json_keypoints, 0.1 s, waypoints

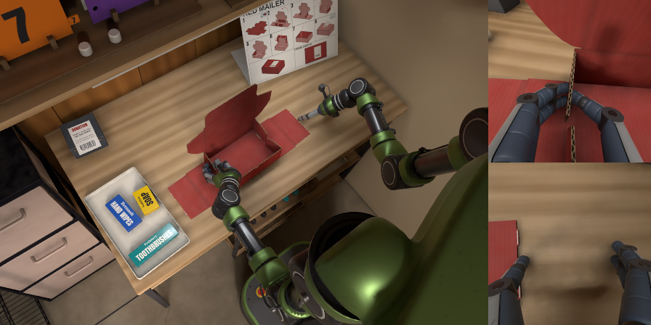R 559 -362 840, 48 -7 -88, 0 -100 8, 124, tips 0 -71 145, 12 70 147, -12 70 147. L 579 117 852, 78 1 -62, 2 -100 1, 0, tips 0 6 144, 12 -8 146, -12 -8 147. Base. Camera 122 432 2094, 30 -31 -90, -59 -80 8
{"right": {"points": [501.3, -354.4, 944.9, 558.4, -290.3, 834.3, 558.7, -434.1, 845.2], "thumb": [0.0, -71.0, 145.3], "index": [11.5, 70.2, 146.6], "middle": [-11.5, 70.3, 146.7]}, "left": {"points": [485.2, 115.0, 926.4, 579.5, 106.6, 852.1, 579.1, 126.6, 852.0], "thumb": [0.0, 6.4, 144.0], "index": [11.5, -7.5, 145.8], "middle": [-11.5, -8.4, 146.7]}, "base": [0.0, 0.0, 0.000]}

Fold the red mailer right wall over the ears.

{"right": {"points": [502.0, -342.1, 944.2, 557.4, -276.7, 833.5, 558.5, -420.4, 842.9], "thumb": [0.0, -70.6, 145.2], "index": [11.5, 69.3, 146.6], "middle": [-11.5, 71.1, 146.3]}, "left": {"points": [478.3, 112.2, 909.4, 575.7, 103.8, 839.2, 575.2, 123.8, 838.9], "thumb": [0.0, -8.0, 136.5], "index": [11.5, 5.1, 140.5], "middle": [-11.5, 5.7, 139.8]}, "base": [0.0, -0.4, 0.000]}
